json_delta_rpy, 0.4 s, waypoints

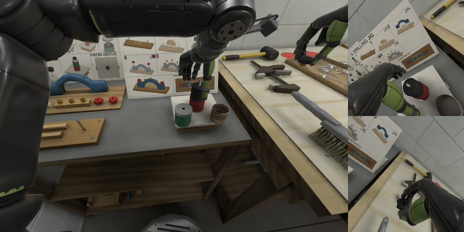R 543 -332 170, -1 -1 -100, 98 22 -1, 27, tips 15 24 124, 24 67 125, 7 65 125, -10 43 55, -22 42 50. L 472 -23 99, 1 0 -100, -94 -34 -1, 96, tips 15 9 124, 21 -103 125, 3 -102 125, -13 -100 122, -28 -102 104. Base. Head 7 45. Camera 103 8 321, 71 9 -70, 12 -99 0

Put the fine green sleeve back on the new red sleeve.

{"right": {"position": {"x": 0.6, "y": 0.1, "z": -0.2}, "grip": 0.13, "thumb": {"thumb_x": 2.9, "thumb_y": 15.0, "thumb_z": -3.0}, "index": {"index_x": -1.8, "index_y": -8.7, "index_z": -1.8}, "middle": {"middle_x": -0.1, "middle_y": -6.0, "middle_z": -1.9}, "ring": {"ring_x": -0.1, "ring_y": 0.2, "ring_z": -0.2}, "little": {"little_x": 0.3, "little_y": 0.0, "little_z": -0.1}}, "left": {"position": {"x": -44.9, "y": 25.1, "z": 31.1}, "rotation": {"roll": 0.1, "pitch": 0.0, "yaw": 0.0}, "thumb": {"thumb_x": 0.3, "thumb_y": 3.8, "thumb_z": -1.3}, "index": {"index_x": 0.0, "index_y": -3.0, "index_z": -1.0}, "middle": {"middle_x": 0.1, "middle_y": -4.0, "middle_z": -0.3}, "ring": {"ring_x": 0.0, "ring_y": -7.2, "ring_z": -0.9}, "little": {"little_x": 0.0, "little_y": -3.1, "little_z": -1.5}}, "base": {"forward": -0.1, "left": -0.1, "turn_left": 0.0}}
